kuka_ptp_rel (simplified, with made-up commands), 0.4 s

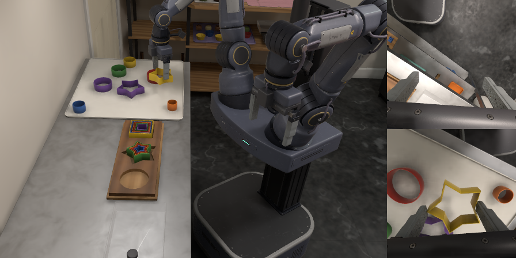R joints 7 -3 -14 123 -24 55 -5, 296 -352 104, 0 0 -100, 6 100 0, 84. L joints -16 0 -17 88 -20 92 -2, 372 327 292, 0 0 -100, 0 100 0, 110. Torso joints 438. Base. Camera 953 841 833, -46 -66 -60, -84 54 4

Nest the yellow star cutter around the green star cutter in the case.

R: PTP_REL {A1 -7.88, A2 9.93, A3 7.63, A4 -4.99, A5 0.12, A6 0.87, A7 19.01}
R: GRIP(78.2)
